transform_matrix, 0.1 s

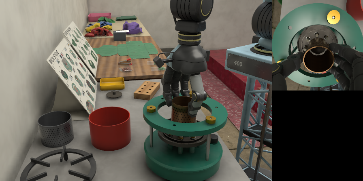R 494 23 201, 1 -2 -100, -18 -98 2, 66, tips 0 -43 176, 30 36 178, 0 46 178, -30 36 178. Base. Camera 966 553 540, -46 -79 -39, -86 51 -3
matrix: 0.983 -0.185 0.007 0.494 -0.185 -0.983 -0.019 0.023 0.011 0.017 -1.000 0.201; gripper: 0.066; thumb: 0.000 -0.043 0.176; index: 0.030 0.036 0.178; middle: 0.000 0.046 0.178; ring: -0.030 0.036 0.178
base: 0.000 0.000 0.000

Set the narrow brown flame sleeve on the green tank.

matrix: 0.983 -0.185 0.007 0.494 -0.185 -0.983 -0.019 0.024 0.011 0.017 -1.000 0.188; gripper: 0.051; thumb: 0.000 -0.033 0.174; index: 0.030 0.034 0.177; middle: 0.000 0.032 0.176; ring: -0.030 0.033 0.177
